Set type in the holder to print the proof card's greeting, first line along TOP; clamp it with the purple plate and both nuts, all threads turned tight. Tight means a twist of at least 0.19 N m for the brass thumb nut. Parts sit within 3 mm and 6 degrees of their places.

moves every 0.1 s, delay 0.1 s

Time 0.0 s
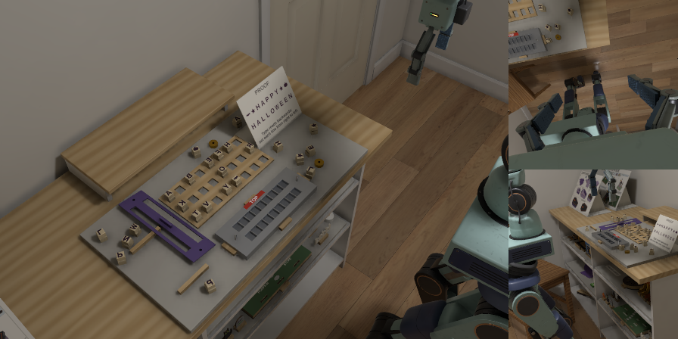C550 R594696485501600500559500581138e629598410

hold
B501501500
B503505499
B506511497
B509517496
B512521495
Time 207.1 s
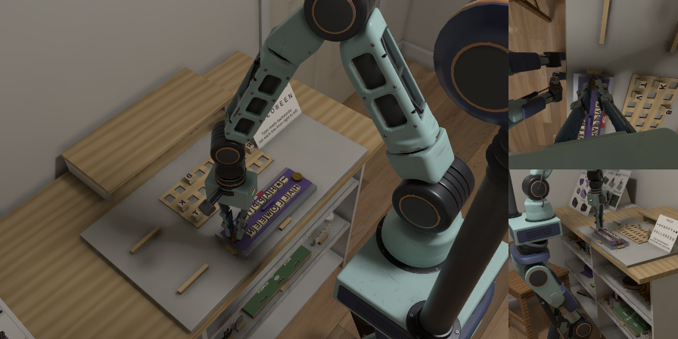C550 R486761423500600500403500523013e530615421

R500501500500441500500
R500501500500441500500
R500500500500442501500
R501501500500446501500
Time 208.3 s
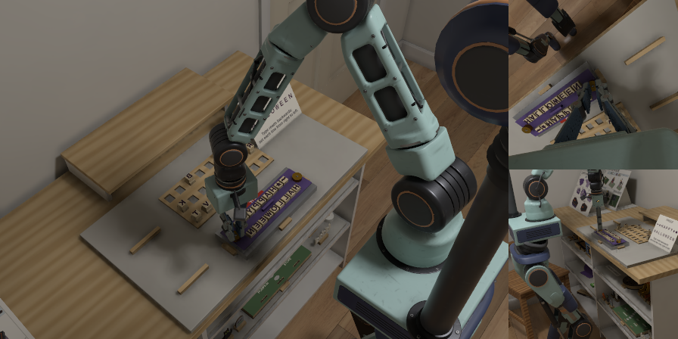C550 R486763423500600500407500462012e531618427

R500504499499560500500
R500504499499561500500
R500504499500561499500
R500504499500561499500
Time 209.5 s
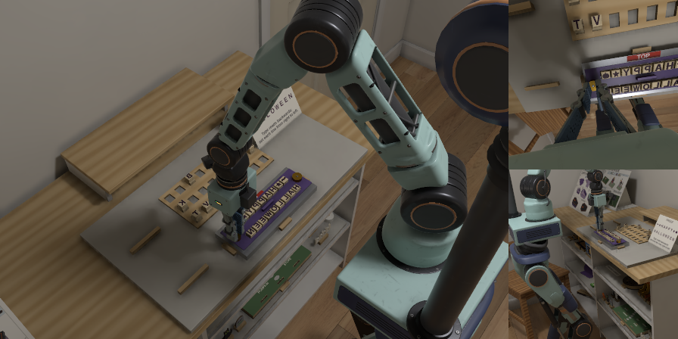C550 R486763423500600500566500575013e522615402

R500507499500561500500e489506483
R500507499500561500500e489507482
R500507499500560500500e488508481
R500507500500560500500e488509481
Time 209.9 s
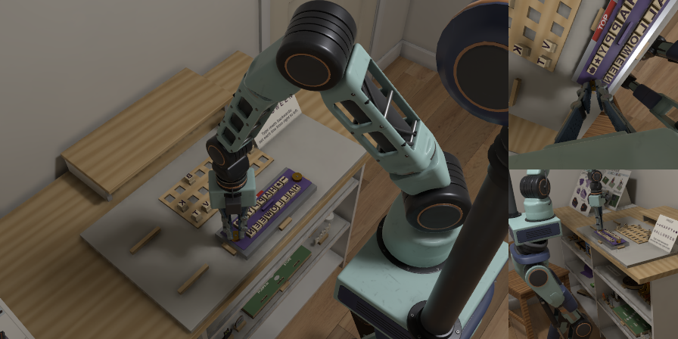C550 R486763423500600500600500496013e519617394

R500507500500560500500e488510480
R500507500500560500500e488511479
R500507500500561500500e488512479
R500507500500560500500
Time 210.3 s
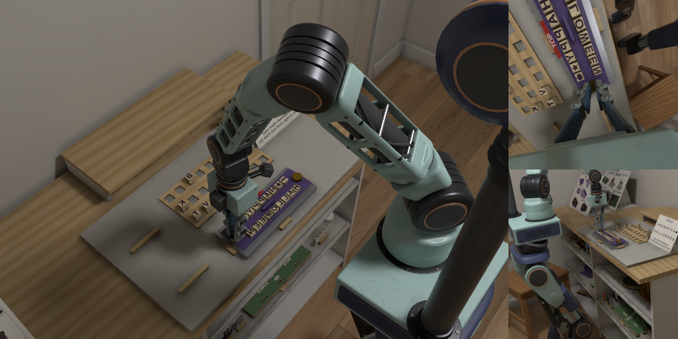C550 R486763423500600500560500420013e515619385

R500507500500560499500
R500507500500556499500
R500507500500536500500
R500507500500514500500
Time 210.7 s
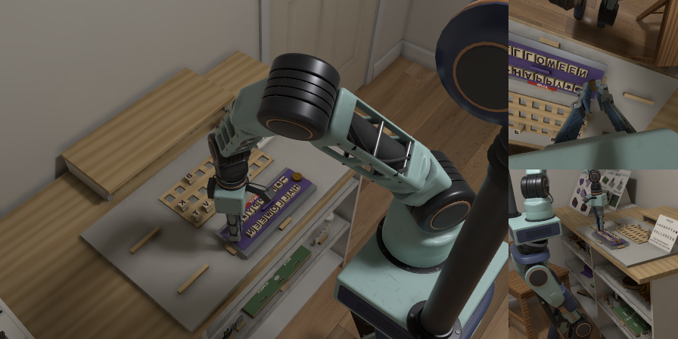C550 R486763423500600500477500403012e512623376

hold
hold
R500500500
R500495499500497500523
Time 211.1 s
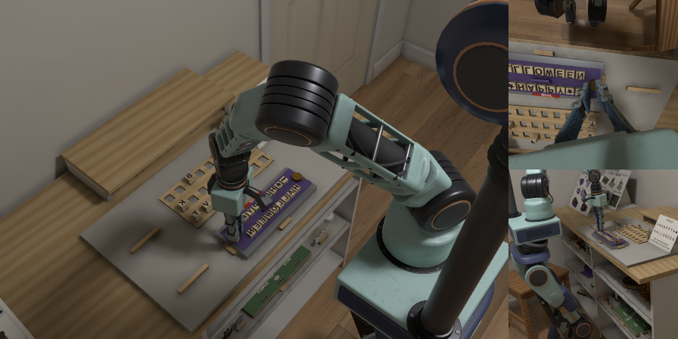C550 R486763423500600500467500406012e512624375

R499493497500478500500
R498496496500457500500
R498499497500448500500
R499500499500446500500
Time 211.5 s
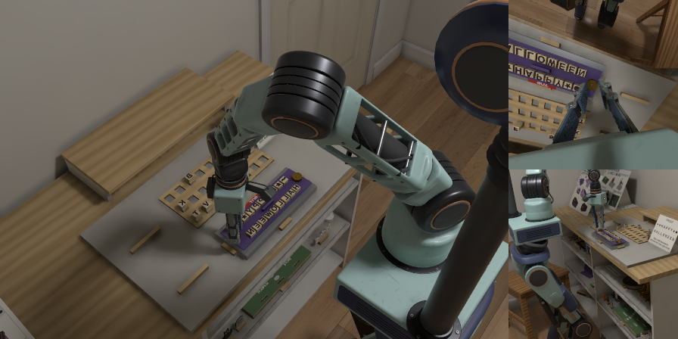C550 R486761422501600500499500400033e514621377

R500500500500445501500
R500500500500445501500
R500500500500446500500
R500500499500450500500
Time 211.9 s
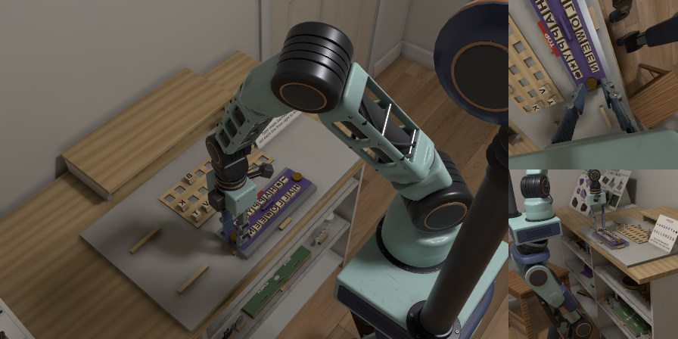C550 R486761422500600500573500432035e518617386

R499504500500469500500
R500507500500489500500
R500508500
R500506500500501500478
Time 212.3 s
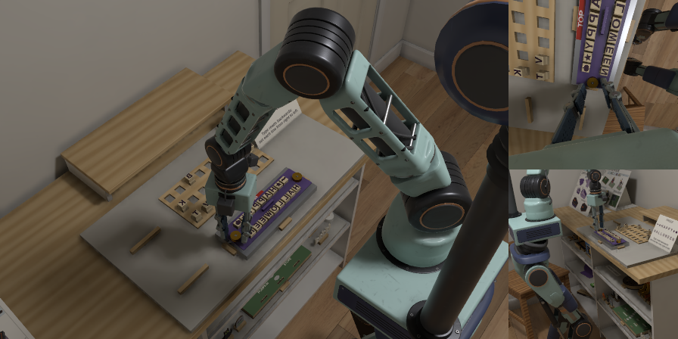C550 R485763422500600500597500475035e518617391

hold
hold
R500500500500500500500
hold
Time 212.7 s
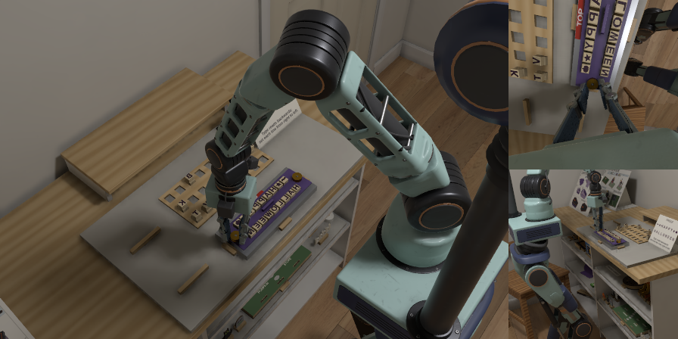C550 R485764422500600500597500474025e517618392

hold
R500500500500501500500
R500500500500509500500
R499500500500518500500
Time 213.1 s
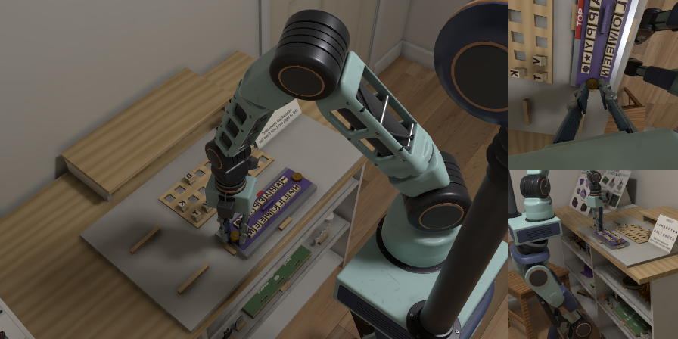C550 R485764422500600500597500474024e517618392

R499500501500524500500
R499500501500527500500
R499500501500518500500
hold
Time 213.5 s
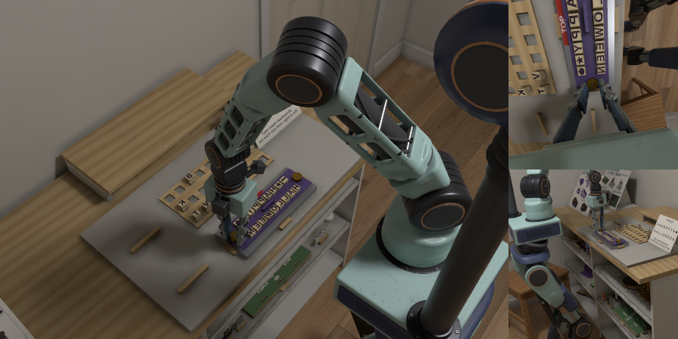C550 R485764422500600500583500445024e516619389

R500500500
hold
R500500500500504500500
R500500501500519500500e497504490
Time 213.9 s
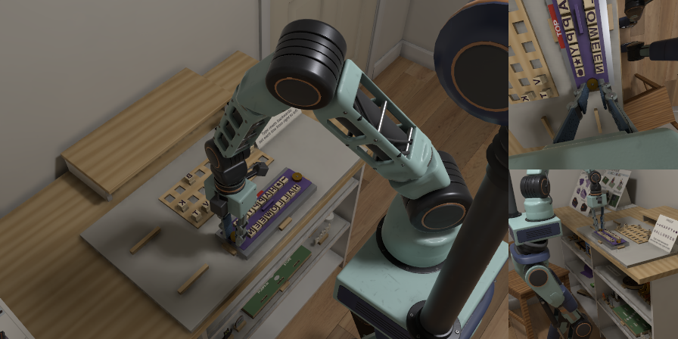C550 R485764422500600500580500441024e516619388

R499500502500531500500
R499500501500523500500
R500500500500510500500
R500500500
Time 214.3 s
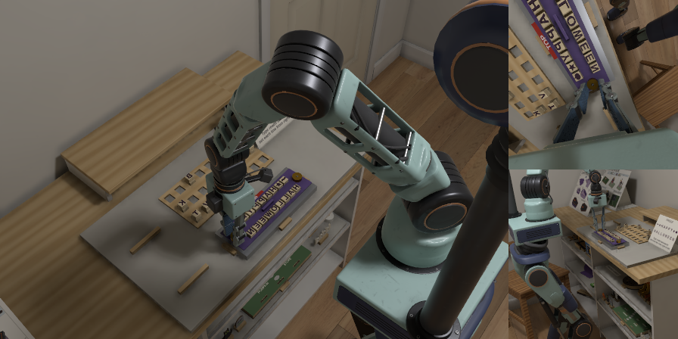C550 R485764422500600500559500419024e514620385

hold
R500500500500503500500
R500500501500517500500
R499500501500529500500
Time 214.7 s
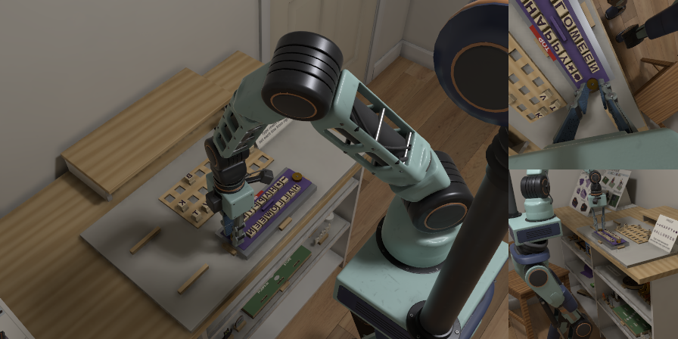C550 R485764422500600500556500417024e514621384

R499500501500522500500
hold
hold
R500500500500501500510
